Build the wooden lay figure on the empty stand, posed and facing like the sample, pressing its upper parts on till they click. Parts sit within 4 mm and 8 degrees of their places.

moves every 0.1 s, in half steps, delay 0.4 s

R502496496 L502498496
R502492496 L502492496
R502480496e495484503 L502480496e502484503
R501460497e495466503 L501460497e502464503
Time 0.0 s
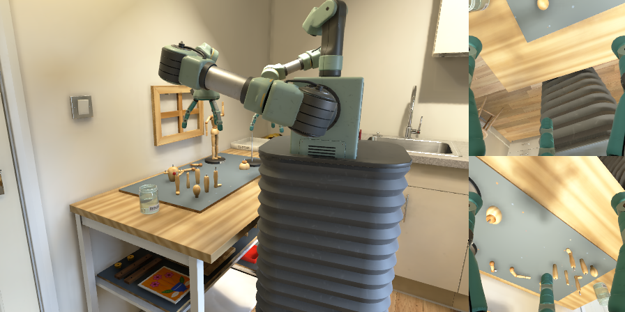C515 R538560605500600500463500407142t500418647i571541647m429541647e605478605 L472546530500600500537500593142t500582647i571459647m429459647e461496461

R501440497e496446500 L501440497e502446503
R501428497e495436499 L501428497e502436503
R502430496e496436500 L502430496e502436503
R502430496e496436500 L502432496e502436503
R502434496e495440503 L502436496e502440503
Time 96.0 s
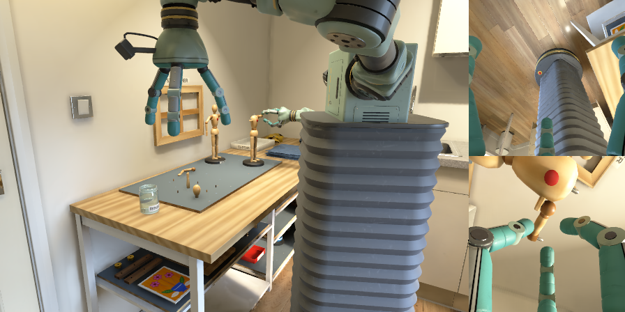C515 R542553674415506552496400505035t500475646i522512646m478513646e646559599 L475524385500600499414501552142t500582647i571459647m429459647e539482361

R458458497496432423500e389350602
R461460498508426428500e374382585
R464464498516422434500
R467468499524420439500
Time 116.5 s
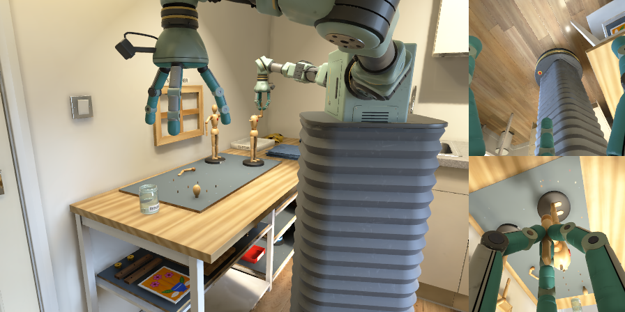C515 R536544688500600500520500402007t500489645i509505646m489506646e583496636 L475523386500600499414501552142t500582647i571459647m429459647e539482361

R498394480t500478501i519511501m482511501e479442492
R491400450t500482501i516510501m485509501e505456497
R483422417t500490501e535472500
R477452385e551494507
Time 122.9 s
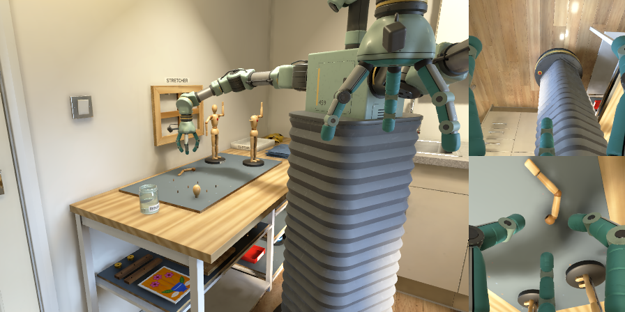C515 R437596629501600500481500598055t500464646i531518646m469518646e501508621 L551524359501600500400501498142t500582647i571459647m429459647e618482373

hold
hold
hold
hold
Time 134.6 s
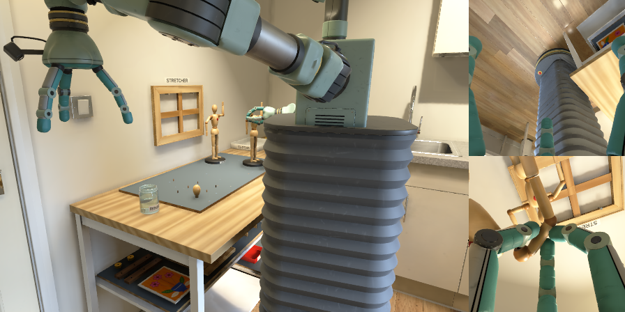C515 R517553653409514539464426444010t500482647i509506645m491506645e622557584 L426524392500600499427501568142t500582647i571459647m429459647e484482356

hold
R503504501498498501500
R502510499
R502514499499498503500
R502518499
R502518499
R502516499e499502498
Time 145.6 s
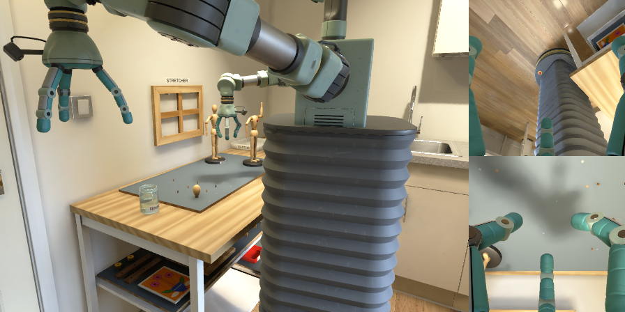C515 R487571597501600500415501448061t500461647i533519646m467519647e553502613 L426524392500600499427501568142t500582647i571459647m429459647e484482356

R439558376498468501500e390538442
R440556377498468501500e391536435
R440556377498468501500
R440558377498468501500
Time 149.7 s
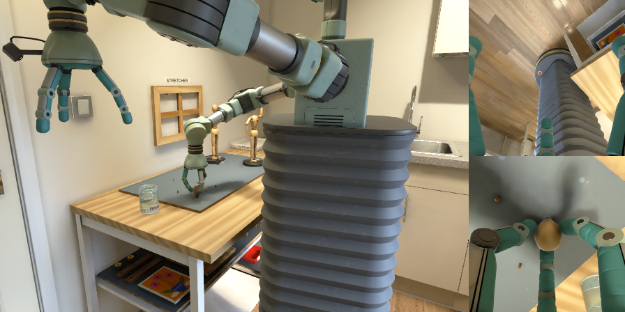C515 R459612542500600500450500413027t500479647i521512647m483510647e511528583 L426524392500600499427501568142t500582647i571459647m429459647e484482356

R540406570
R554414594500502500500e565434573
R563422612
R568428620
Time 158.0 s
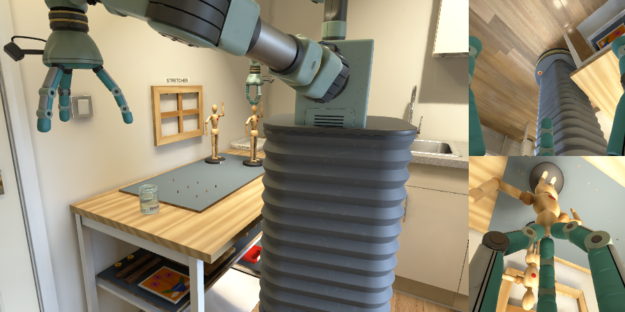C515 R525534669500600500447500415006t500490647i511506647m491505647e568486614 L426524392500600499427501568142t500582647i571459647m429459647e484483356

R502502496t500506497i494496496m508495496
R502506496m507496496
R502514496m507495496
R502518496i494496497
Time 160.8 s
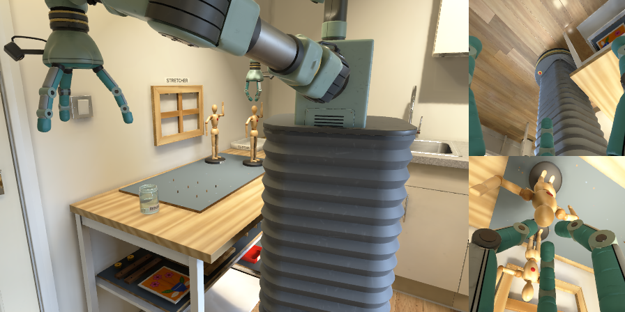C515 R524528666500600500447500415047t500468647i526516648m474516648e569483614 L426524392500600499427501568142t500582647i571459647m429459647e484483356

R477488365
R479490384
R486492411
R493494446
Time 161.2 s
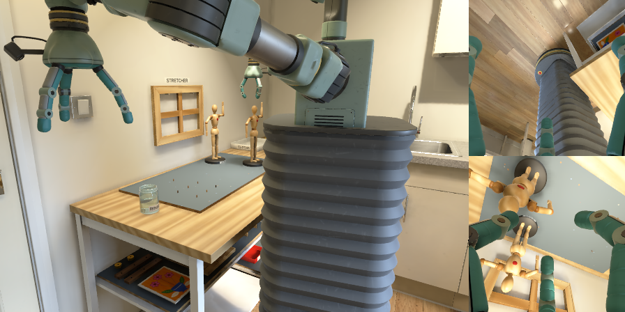C515 R521525651500600500447500415070t500457646i537521646m463522647e578484615 L426524392500600499427501568142t500582647i571459647m429459647e484483356

R499496471
hold
hold
hold
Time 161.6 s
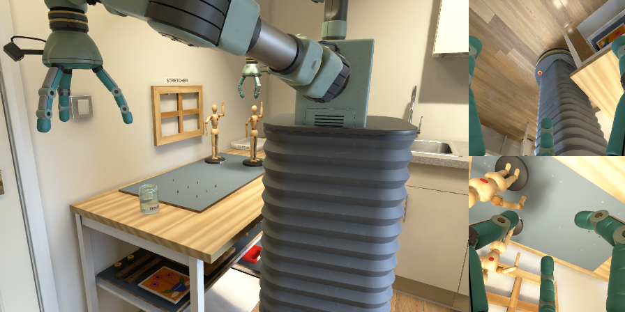C515 R518523634500600501447501415070t500457647i537522646m463522647e583486615 L426524392500600499427501568142t500582647i571459647m429459647e484483356

hold
hold
hold
hold
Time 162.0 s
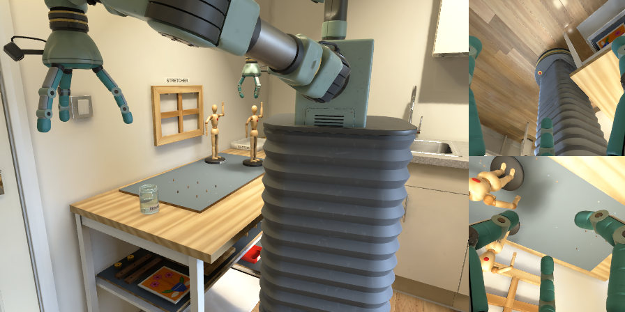C515 R518523632500600500447500415070t500457647i537522646m463522647e583486615 L426524392500600499427501568142t500582647i571459647m429459647e484483356

hold
hold
hold
hold
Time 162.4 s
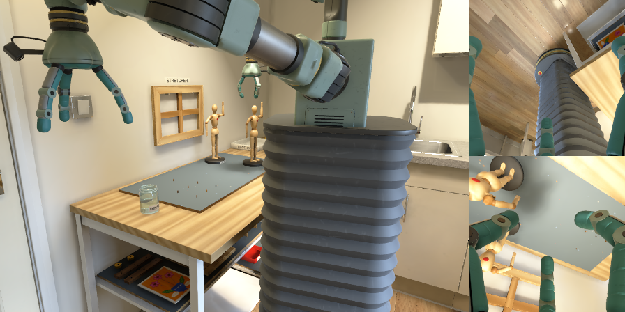C515 R518523632500600500447500415070t500457647i537522646m463522647e583486615 L426524392500600499427501568142t500582647i571459647m429459647e484483356

hold
hold
hold
hold
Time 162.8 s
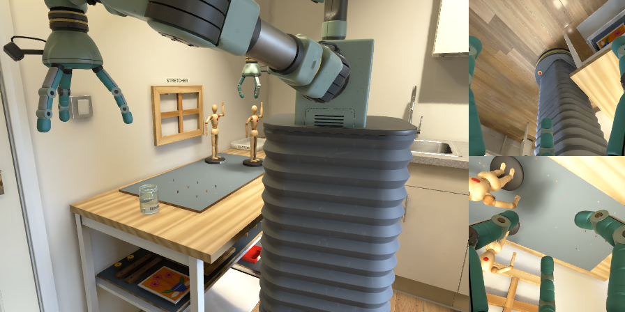C515 R518523632500600500447500415070t500457647i537522646m463522647e583486615 L426524392500600499427501568142t500582647i571459647m429459647e484483356

done
